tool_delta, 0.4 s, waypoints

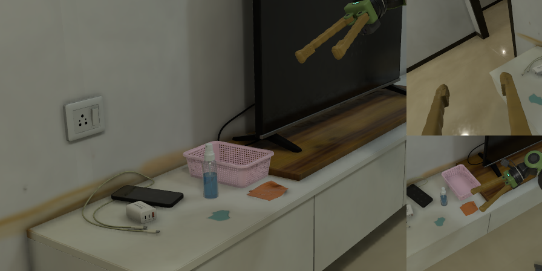R 222 193 1242, -68 46 -57, -56 18 81, 88. Camera 563, -1 27 96, 100 4 0

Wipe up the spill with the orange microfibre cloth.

R422595516502492490497
